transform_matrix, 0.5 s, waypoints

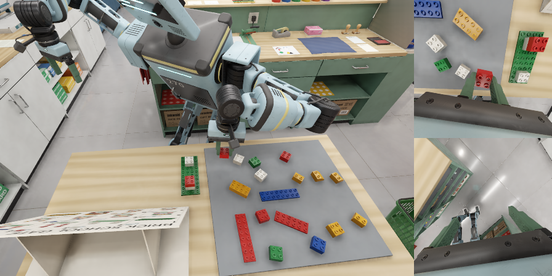R 434 -313 220, 0 0 -100, 0 -100 0, 110. L 380 339 89, 0 0 -100, 41 -91 0, 31. Base. Camera 789 495 625, -60 -33 -73, -49 87 0
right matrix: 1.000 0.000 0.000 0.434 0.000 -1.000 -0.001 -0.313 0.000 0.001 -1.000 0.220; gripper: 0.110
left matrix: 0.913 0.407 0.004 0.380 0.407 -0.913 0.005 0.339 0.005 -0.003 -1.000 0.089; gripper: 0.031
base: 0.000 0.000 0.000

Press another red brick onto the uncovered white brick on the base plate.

right matrix: 1.000 0.000 0.001 0.434 0.000 -1.000 0.000 -0.313 0.001 0.000 -1.000 0.220
left matrix: 0.842 0.540 0.001 0.423 0.540 -0.842 0.000 0.238 0.001 0.000 -1.000 0.078; gripper: 0.001
base: 0.000 0.000 -0.001
